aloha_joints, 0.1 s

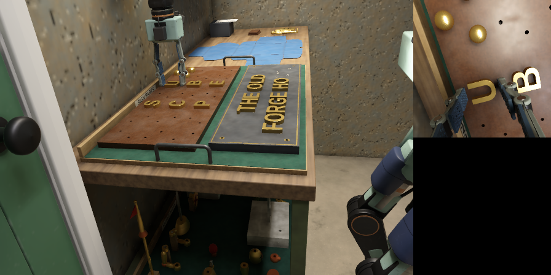R joints 22 76 30 32 -30 76 -96, 711 -174 899, 0 0 -100, -100 0 0, 55. Torso joints 396. Base. Camera 327 777 1202, 26 -85 -46, -96 -24 -9
[0.389, 1.321, 0.532, 0.556, -0.528, 1.334, -1.676, 0.40, 0.396, 0.000, 0.000, 0.000]

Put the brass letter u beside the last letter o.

[0.390, 1.320, 0.532, 0.558, -0.528, 1.333, -1.676, 0.37, 0.396, 0.000, 0.000, 0.000]
